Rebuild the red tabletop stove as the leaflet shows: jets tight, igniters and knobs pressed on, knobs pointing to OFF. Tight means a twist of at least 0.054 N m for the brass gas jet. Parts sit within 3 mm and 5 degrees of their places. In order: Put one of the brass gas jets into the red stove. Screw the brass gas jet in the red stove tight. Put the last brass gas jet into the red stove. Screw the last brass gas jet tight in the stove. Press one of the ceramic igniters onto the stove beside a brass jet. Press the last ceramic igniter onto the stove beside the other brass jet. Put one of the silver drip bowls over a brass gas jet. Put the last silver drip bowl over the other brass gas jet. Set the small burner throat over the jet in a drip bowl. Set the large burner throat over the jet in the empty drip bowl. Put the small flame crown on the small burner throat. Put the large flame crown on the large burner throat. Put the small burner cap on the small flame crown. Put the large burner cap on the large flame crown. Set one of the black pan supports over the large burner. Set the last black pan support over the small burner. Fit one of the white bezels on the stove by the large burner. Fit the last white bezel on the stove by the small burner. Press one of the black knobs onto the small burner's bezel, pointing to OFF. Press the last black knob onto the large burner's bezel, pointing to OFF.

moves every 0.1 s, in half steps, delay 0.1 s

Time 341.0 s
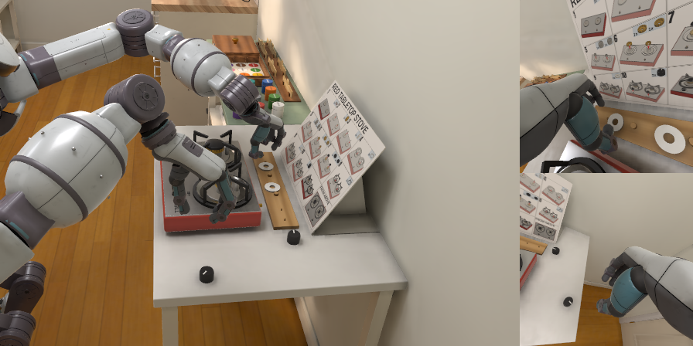C533 R485653452500600500599500483043t522526653i533590654m509589654e400639365 L523698587500600500436500423029t524476634i525407636m509445593e418630640

L501550499e509522497
L503546500e506516497
L500538500e504512499
L499528499
L500512500
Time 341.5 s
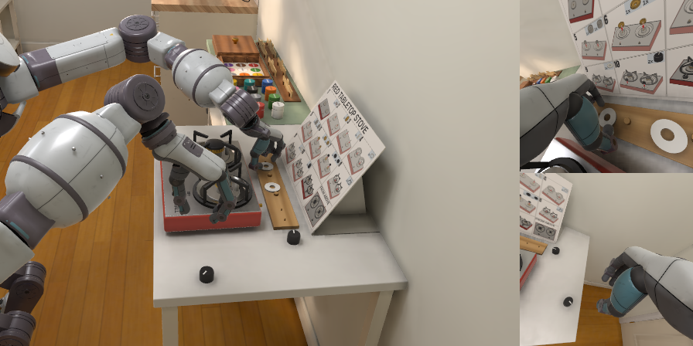C533 R485653452500600500599500483043t522526653i533590654m509589654e400639365 L523710586500600500436500423029t524476634i525407636m509445593e419634640

L500504500
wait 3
Lt500499499i500501500
Lt500496499i500504500
Lt500496499
Li501504500
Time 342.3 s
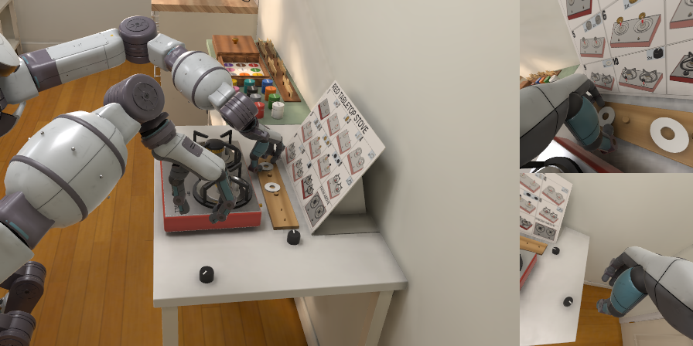C533 R485652452500600500599500483043t522526653i533590654m509589654e400639365 L523710587501600500436501423028t524475634i525408635m509445593e419634640

Lt500496500i501505500
Li501505500
Lt500501500i500501500
L500502500t500499499i500502499m500500498
Lt500498499i500503499m500501496
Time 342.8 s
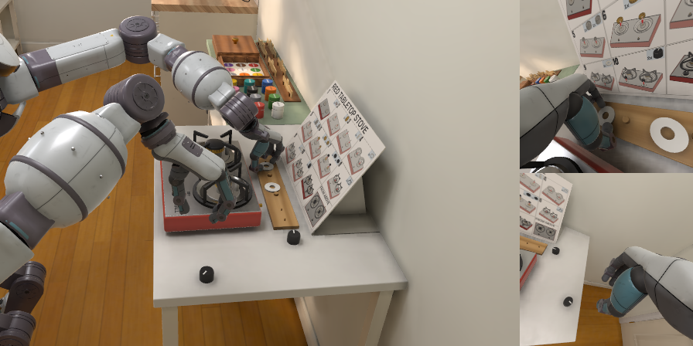C533 R485652452500600500599500483043t522526653i533590654m509589654e400639365 L523710586500600500436500423022t524472634i525413636m509445593e419634640

Lt500496499i500503499
L500500500m500500496
L500494500m500500496
L500486500m500500496
L500478500m500500496
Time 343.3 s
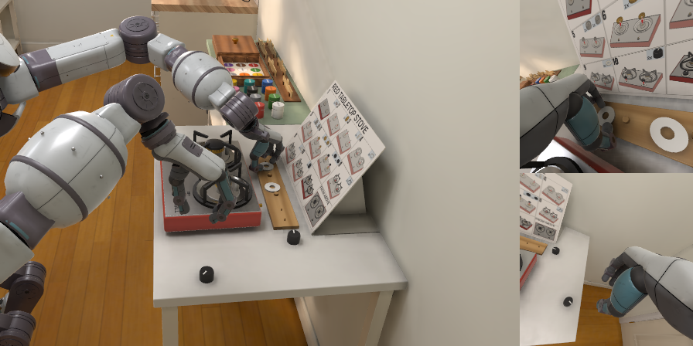C533 R485653452500600500599500483043t522526653i533590654m509589654e400639365 L523710586500600500436500423022t524472633i525413635m509446587e419634640

L500472500
L497456500i501504499m500499497
L490438498500498500500e492468500
L477418497e484456504
L463408494500498500500e479448507
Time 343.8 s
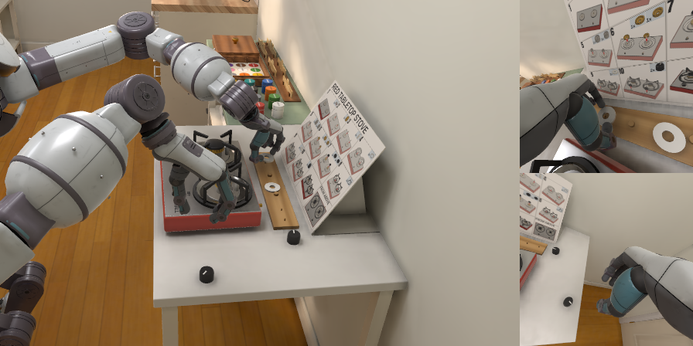C533 R485653452500600500599500483043t522526653i533590654m509589654e400639365 L522698586500600500437500422022t524472633i525413635m509445582e416627641

L446410491500496500500
L432422488
L418442485500494503500e466462522
L408456484500494503500e466466522
L401472482500494503500e466476525
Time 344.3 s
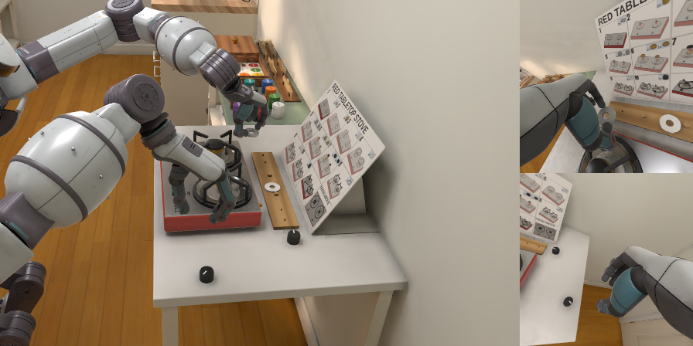C533 R485653452500600500599500483043t522526653i533590654m509589654e400639365 L505678583501600500440501420022t524472633i526413635m509445581e407616647

L397484483500492503500e469484525
L397494483500492503500e472486522
L397504481500494503500e473488521
L396514482500494503500e477496520
L396522482501492504500e483500517
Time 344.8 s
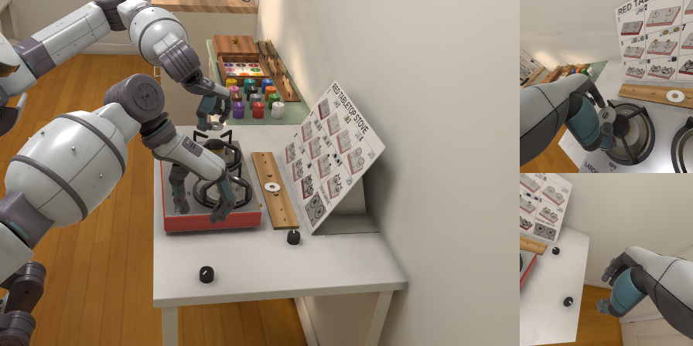C533 R485653452500600500599500483043t522526653i533590654m509589654e400639365 L481675579502600500444501417022t524472633i526413635m509445581e400613653

L400530484500492506500e487502513
L404538482499494504500e490506513
L411544484500494503500e496508510
L424548488500494503500e503512503
L449544491
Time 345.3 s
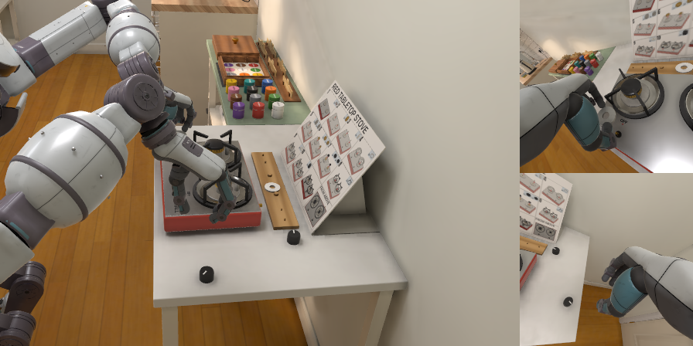C533 R485652452500600500599500483043t522526653i533590654m509589654e400639365 L453684575502600500450501414022t524472633i526413635m509445581e397615657

L475536494
L490522498
L497510500
hold
hold
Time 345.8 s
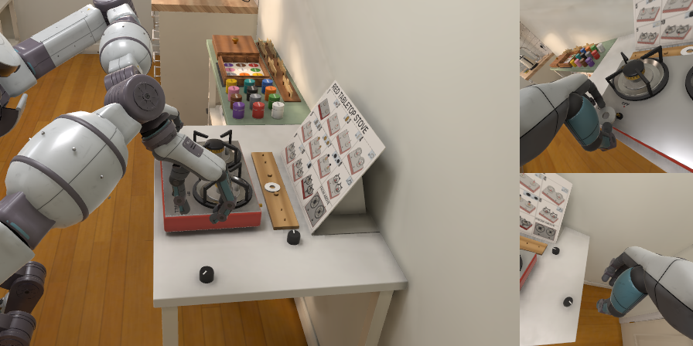C533 R485653452500600500599500483043t522526653i533590654m509589654e400639365 L447690574501600500451500413022t524472633i526413635m509445581e398617657

hold
hold
hold
L509504494499500496500
L517508489497500489500
L521514487497500486500
